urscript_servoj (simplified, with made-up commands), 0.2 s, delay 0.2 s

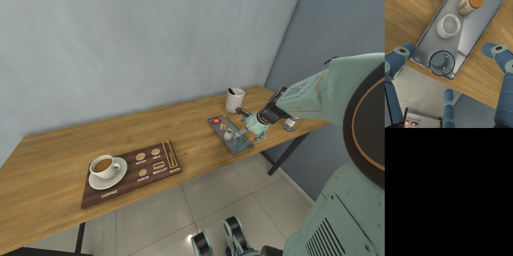R joints 38 -5 119 35 37 22, 407 -218 113, 42 -6 -90, 11 -99 11, 109, tips 0 -62 147, 54 31 147, -54 31 147. Torso joints 52. Base. Head -22 43. Camera 91 179 550, 68 -27 -68, -37 -93 0
servoj([0.6593, -0.0937, 2.0852, 0.6036, 0.6422, 0.3849])
rq_move(60)
set_thumb([0.000, -0.062, 0.147])
set_index([0.054, 0.031, 0.147])
set_middle([-0.054, 0.031, 0.147])
set_torso([0.052])
set_base([0.000, 0.000, 0.0000])
set_head([-0.3804, 0.7495])

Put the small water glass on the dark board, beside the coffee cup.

servoj([0.6480, -0.0382, 2.1416, 0.6964, 0.5469, 0.2788])
rq_move(114)
set_thumb([0.000, -0.050, 0.147])
set_index([0.038, 0.022, 0.147])
set_middle([-0.038, 0.022, 0.147])
